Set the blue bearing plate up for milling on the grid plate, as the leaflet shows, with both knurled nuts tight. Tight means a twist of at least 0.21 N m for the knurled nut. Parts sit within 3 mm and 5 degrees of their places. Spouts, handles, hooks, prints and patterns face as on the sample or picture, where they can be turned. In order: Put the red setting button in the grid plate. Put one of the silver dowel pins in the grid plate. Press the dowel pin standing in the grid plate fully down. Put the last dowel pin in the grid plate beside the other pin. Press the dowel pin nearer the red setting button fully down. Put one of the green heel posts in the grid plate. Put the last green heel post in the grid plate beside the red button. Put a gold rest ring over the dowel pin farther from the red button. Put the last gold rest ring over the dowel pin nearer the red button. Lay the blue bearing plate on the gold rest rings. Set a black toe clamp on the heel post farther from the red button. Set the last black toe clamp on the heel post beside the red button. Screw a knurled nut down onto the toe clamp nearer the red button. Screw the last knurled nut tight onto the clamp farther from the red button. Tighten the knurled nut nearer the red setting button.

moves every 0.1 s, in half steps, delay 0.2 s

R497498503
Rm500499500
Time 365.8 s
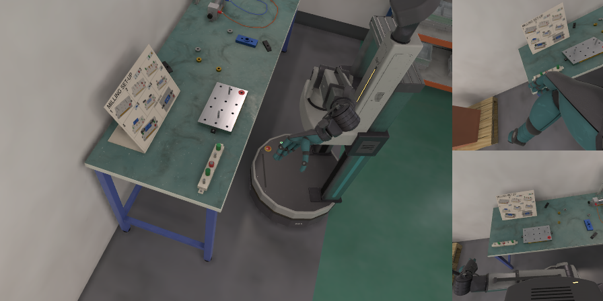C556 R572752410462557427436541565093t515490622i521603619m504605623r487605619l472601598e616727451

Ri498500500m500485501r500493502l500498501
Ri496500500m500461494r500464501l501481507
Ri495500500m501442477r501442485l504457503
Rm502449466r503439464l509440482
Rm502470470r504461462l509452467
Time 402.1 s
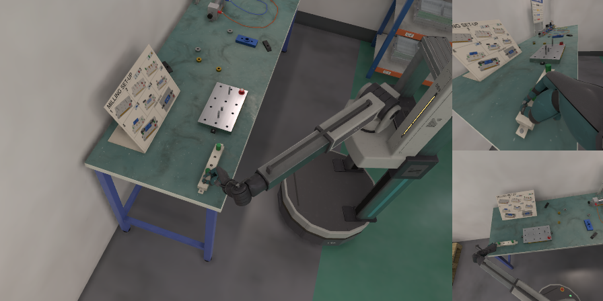C556 R503838440428568511516500599000t515540622i516561622m506535582r492530571l483530562e557804423

R512432561
R517436588m501499496r500500496l500501499
R520450604
R522462610i504480493m500499496l500501499
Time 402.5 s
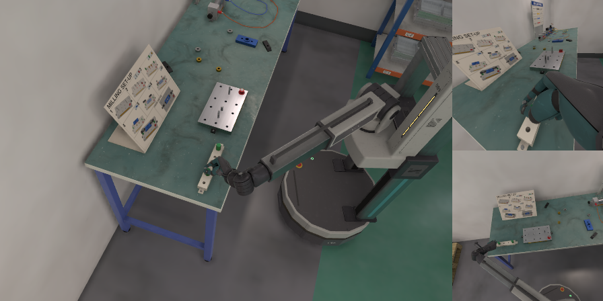C556 R505825447428568511515501599000t515541622i516561622m506535579r492528567l484530559e559793429

R523472611m500499496r499500497
R523478614
R522486615m500499496
R522490615
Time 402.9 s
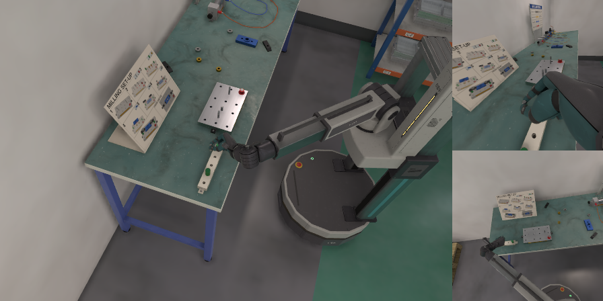C556 R510816470428568510515501599000t515541622i518561622m507534576r492529565l483531557e566785451

R523494617t505521490i500480493m500499496
R523498617
R522502615
R523508614
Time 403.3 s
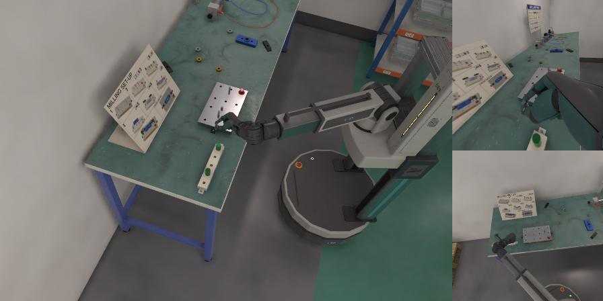C556 R515813496428568510515501599000t514541622i519561622m507533572r492528564l483531557e572783473

R523514614
R523518614t506521490
R523524614
R522530610
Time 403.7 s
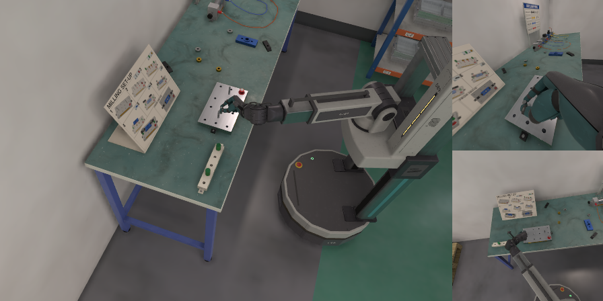C556 R520815521428568510515501599000t515541622i517561622m507533571r492528564l483531557e579785495

R520538601498502501500
R517546591
R513552571
R510552549
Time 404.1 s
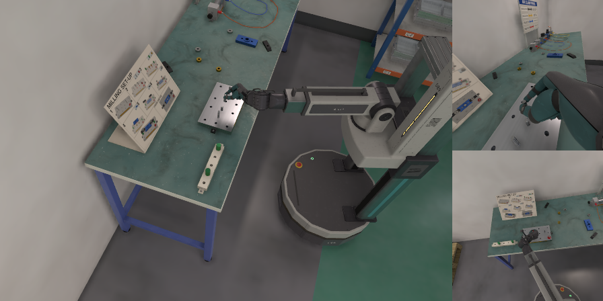C556 R525822545427568510515502599000t517541622i517561622m507533570r492528564l483531557e585790515

R506546529
R502538514
R500522506
hold
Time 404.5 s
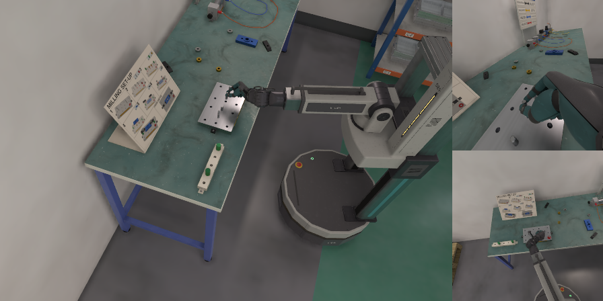C556 R528833557427568510516502599000t517541622i517561622m507533570r492528564l483531557e587799524

hold
hold
hold
hold
R497500500
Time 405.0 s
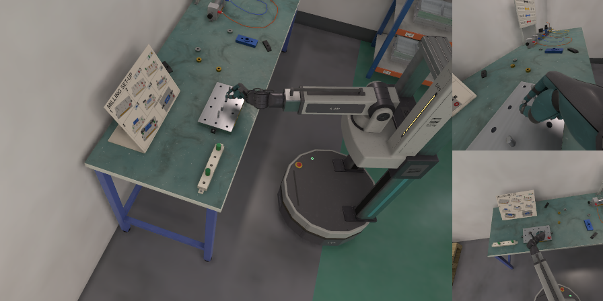C556 R528835557427568510516502599000t517541622i517561622m507533570r492528564l483531557e587801525

hold
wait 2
R497504500503500497500
R495506497506500495500
R495508497508500494500t503521490
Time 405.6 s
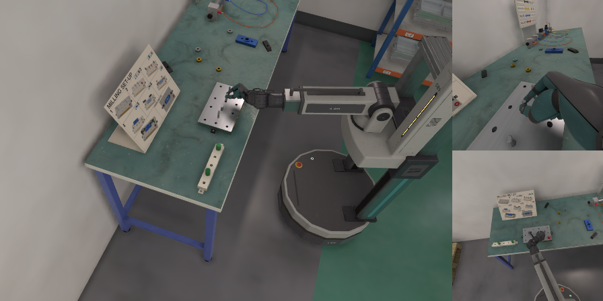C556 R528835557427568511516501599000t517541622i517561622m507533570r492528564l483531557e587801525

R496510498
R497512500503500497500
R498512501
R498512501
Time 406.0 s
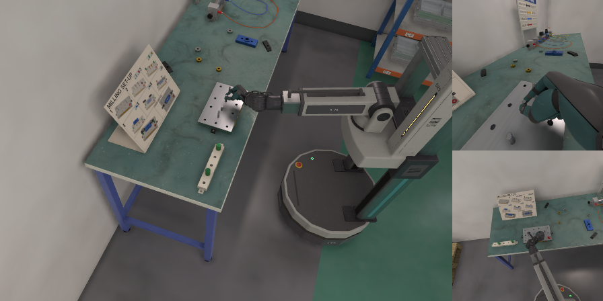C556 R527837557430570514516497599000t517541622i517561622m507533570r492528564l483531557e585803523

R498514501
R498500501t502520490
hold
hold
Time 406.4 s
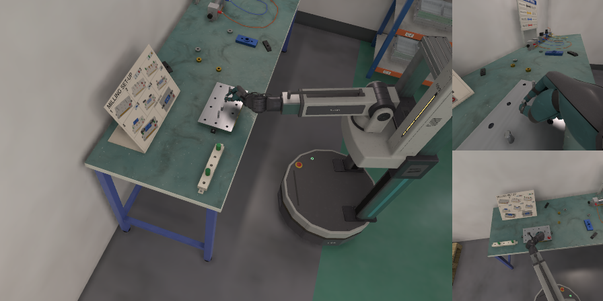C556 R527839557430570514516496599000t518541622i517561622m507533570r492528564l483531557e585805523

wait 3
R500500500t502518491i503481494
R501502502t501508497i501491498r500500499
Rt500499500i499500500r500500499l499500500
Ri500501500r499500500l499500500
R498500501i500501500r499500500l501500500
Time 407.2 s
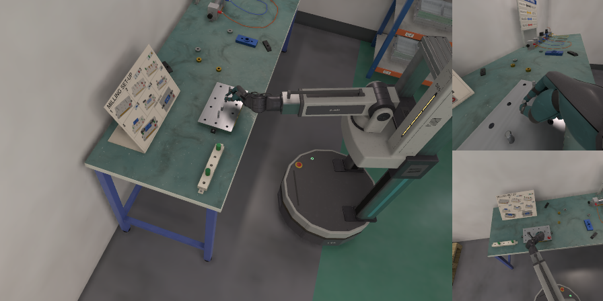C556 R527839557430570514516496599000t517541622i517562622m507533570r492528564l483531557e585804523

R498496501t500500499r501500500l501500500
R498482501t500498500i500502500r501500500
R499470498t500493499i500507500m500500503r500500502l500500502
R497472490498494504500t499486500i499512501m500502506r499501505l500500505
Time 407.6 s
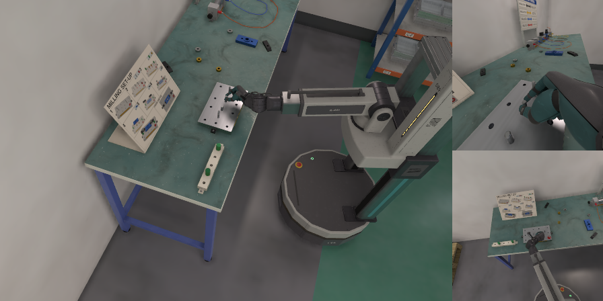C556 R527838557430570514516496599000t517539622i516564622m507533570r492528565l482531556e585804523

R496480480498488507500t499485500i499512501m500502508r499501506l500501510
R498496479497488505500m500502511l500500506
R497508481497490505500t499495500i499502500r500502507l500500506
R498510491m500501504r500502506l500500505
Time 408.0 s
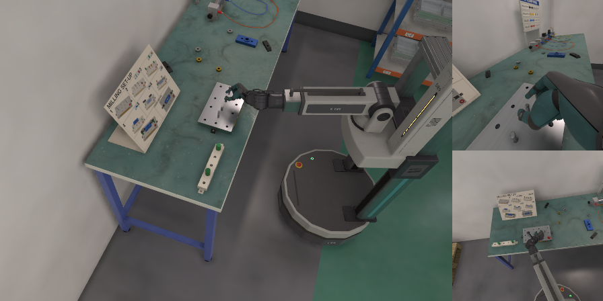C556 R527833554428569510512497599012t516527622i516575623m507534575r491529569l482531561e587800522

Ri500498500m500501503r500501503
R498500501i500497500m499501503r500501502l500502504
Rr500500501l500501502
R498502501i500497500m500501502l500501502
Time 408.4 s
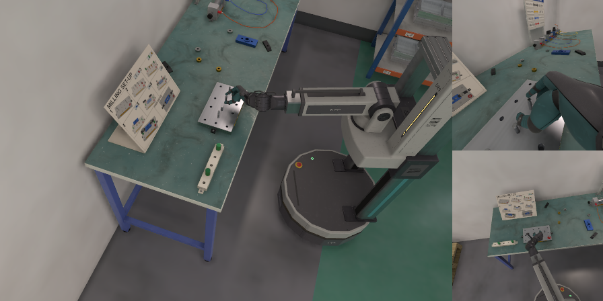C556 R526834552426567506507499600019t515522622i515577623m507535583r491531576l482531568e589801522

R499508498
R499514498502500499500
R499514498
R499514498
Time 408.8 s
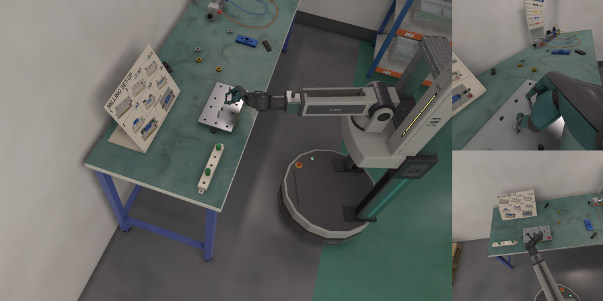C556 R526834551426567506507499600018t515522622i515573623m506536586r491531578l482532570e589802522

R497516500
R496516501i498499499
R496516501
R496516501
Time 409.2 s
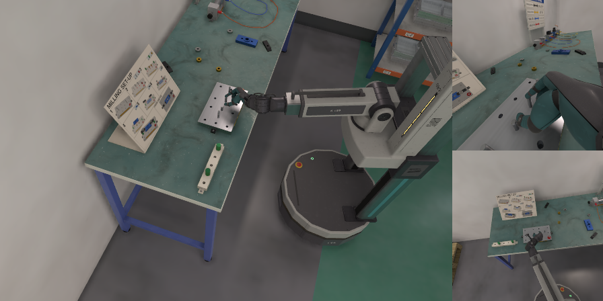C556 R527836551426567507507497600018t515522622i516574623m507536586r491531578l482532570e589804521

R497516503i498498499
R497516503
R496518501
R496518501i497496500
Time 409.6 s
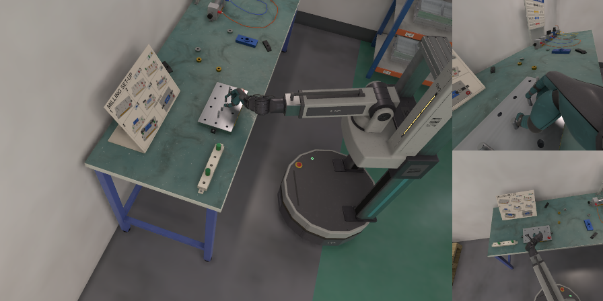C556 R526838551426567507507497600018t515522622i516574623m507536586r491531578l482532570e588805521

R497518500
R497520500i497495500
R496522501
R496524501i496495499
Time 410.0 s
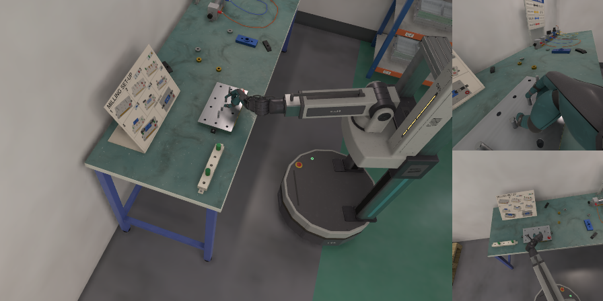C556 R526839551426567508507496600019t515522622i516575623m507536586r491531578l482532570e588807521

Ri496495499
R494524500
R494526500i495494499
hold
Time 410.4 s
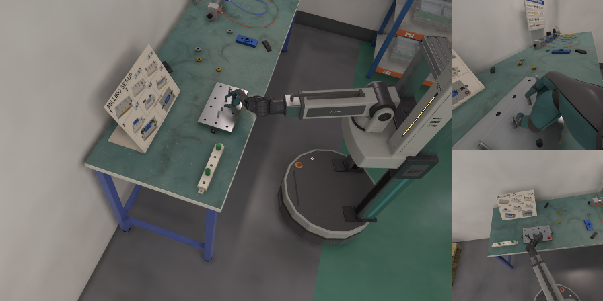C556 R527840551426566509507495600019t515522622i517575623m507536586r491531578l482532570e588807521

hold
R494504502t500504499i497495499
R495482497t502518495i500482497m500499497r500499497l501500499
R498470473493502498500t503532488i503467491m500498496r500499496l502499496
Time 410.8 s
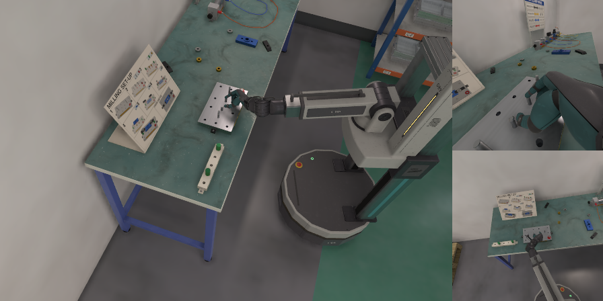C556 R527839551426566509507495600019t515522622i517575623m507536586r491531578l482532570e588807521

R502462443t504534484i506460486m500498496r500499496
R503470416497502500500t498485504i498513502m500501502r500501502l500501502
R501480397497504500500i498519504l500501502
R501490387497504500500t498480506l500501502
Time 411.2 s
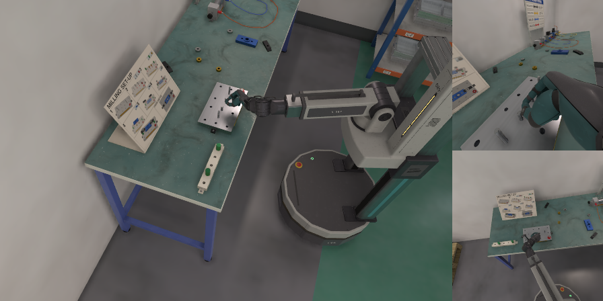C556 R527833542426567508508498600000t517544615i517553619m507535583r492530575l483531566e588801516

R500494385499504498500m500500502l500501502
R498498386499504498500
R497502388
R498506392497502500500l500500501
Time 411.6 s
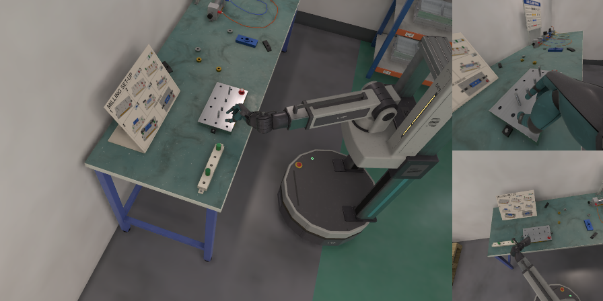C556 R527830517427568510512498599015t515524622i515571623m507536587r492532578l482532569e587798495

R494510400496504498500
R491512416
R492514431t500501500
R490516454500500500500
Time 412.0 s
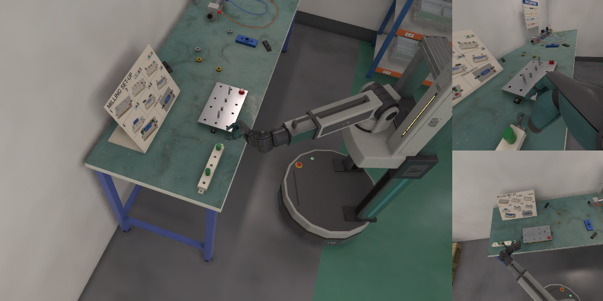C556 R527832494428568511515500599016t515523622i515571623m507536587r492532579l482532570e584799475

R487518472
R490512488499500498500
hold
hold
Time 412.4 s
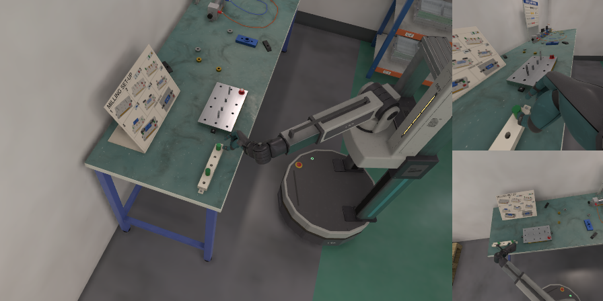C556 R525835485428568511515499599015t515524622i515571623m507536587r492532579l482532570e581801464

hold
R498502501
hold
R500502503
hold
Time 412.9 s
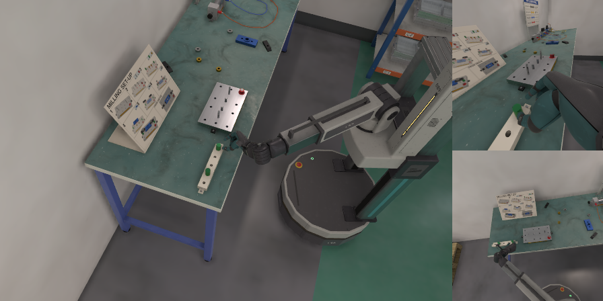C556 R525835484428569511515500599015t515524622i515571623m507536587r492532579l482532570e581802464

hold
hold
R483514504
R470528507
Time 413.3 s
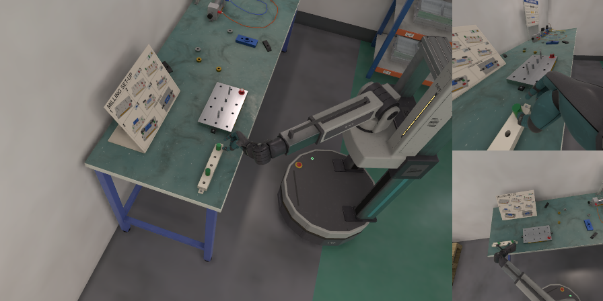C556 R525836485428569511515500599015t515524622i515571623m507536587r492532579l482532570e581802464

R470528507
R477522507
R487512503
hold
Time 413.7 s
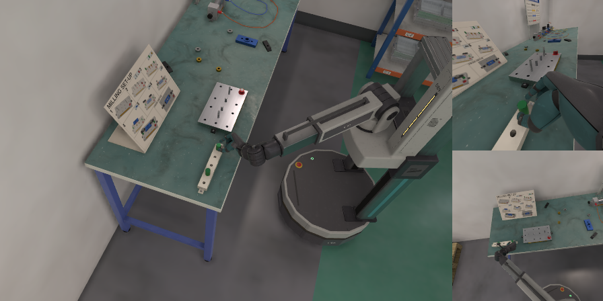C556 R520841485428569511515499599015t515524622i515571623m507536587r492532579l482532570e576806464

R500500503
hold
hold
hold
hold
